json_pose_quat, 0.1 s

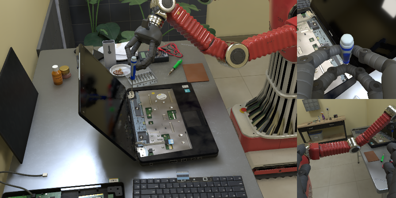R 393 -113 1068, 6 99 -12, 99 -8 -13, 126, tips 18 -74 147, 18 74 147, -18 74 147, -18 -74 147. L 817 432 903, 47 63 -62, 84 -53 11, 12, tips 18 14 146, 18 -15 146, -18 -5 145, -18 4 145. Camera 861 1524 1582, -6 -80 -60, -100 10 -3
{"right": {"position": [0.393, -0.113, 1.068], "rotation": [0.484, -0.578, -0.477, -0.452], "gripper": 0.126, "thumb": [0.018, -0.074, 0.147], "index": [0.018, 0.074, 0.147], "middle": [-0.018, 0.074, 0.147], "ring": [-0.018, -0.074, 0.147]}, "left": {"position": [0.817, 0.432, 0.903], "rotation": [0.165, -0.775, -0.458, -0.404], "gripper": 0.012, "thumb": [0.018, 0.014, 0.146], "index": [0.018, -0.015, 0.146], "middle": [-0.018, -0.005, 0.145], "ring": [-0.018, 0.004, 0.145]}}

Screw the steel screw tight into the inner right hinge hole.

{"right": {"rotation": [0.484, -0.577, -0.477, -0.452]}, "left": {"position": [0.819, 0.432, 0.903], "rotation": [0.195, -0.719, -0.550, -0.377], "gripper": 0.000, "thumb": [0.018, -0.018, 0.127], "index": [0.019, 0.032, 0.110], "middle": [-0.018, 0.037, 0.109], "ring": [-0.018, -0.038, 0.109]}}
